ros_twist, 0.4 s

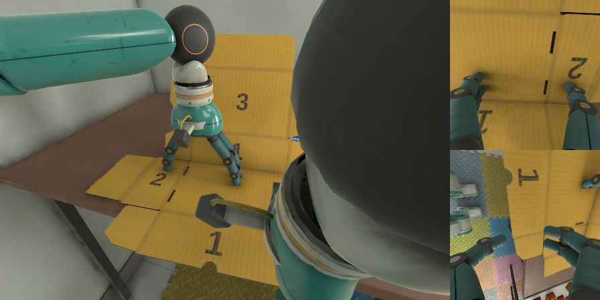R 322 -21 817, 32 1 -95, 95 3 32, 56, tips 0 -37 134, 12 36 135, -12 36 136. L 478 135 796, 0 0 -100, -1 100 0, 126, tips 0 76 145, 12 -75 146, -12 -74 146. Base. Head 13 34. Camera 193 20 1049, 81 19 -56, 23 -97 0

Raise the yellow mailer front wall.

right_twist: {linear: {x: 0.005, y: 0.030, z: -0.064}, angular: {x: -0.01, y: -0.06, z: 0.00}}
right_gripper: {position: 0.057}
right_thumb: {thumb_x: 0.000, thumb_y: 0.000, thumb_z: 0.000}
right_index: {index_x: 0.000, index_y: 0.000, index_z: 0.000}
right_middle: {middle_x: 0.000, middle_y: 0.000, middle_z: 0.000}
left_twist: {linear: {x: 0.000, y: 0.001, z: -0.014}, angular: {x: 0.00, y: 0.00, z: 0.00}}
left_gripper: {position: 0.126}
left_thumb: {thumb_x: 0.000, thumb_y: 0.000, thumb_z: 0.000}
left_index: {index_x: 0.000, index_y: 0.000, index_z: 0.000}
left_middle: {middle_x: 0.000, middle_y: 0.000, middle_z: 0.000}
cmd_vel: {linear: {x: 0.000, y: 0.000}, angular: {z: 0.000}}
head: {pan: 0.00, tilt: 0.00}
